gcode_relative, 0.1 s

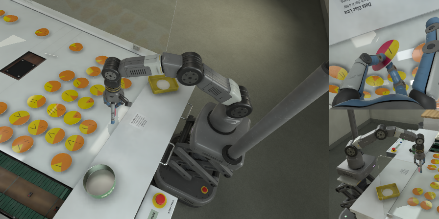R 501 180 75, 2 1 -100, 88 47 2, 0, tips 0 -5 122, 86 0 116, 0 5 121, -85 0 117. Camera 201 601 803, 10 -58 -81, -91 -39 17

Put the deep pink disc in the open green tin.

M100 (index) -1.7 0.0 0.6
M100 (middle) 0.0 -0.1 0.9
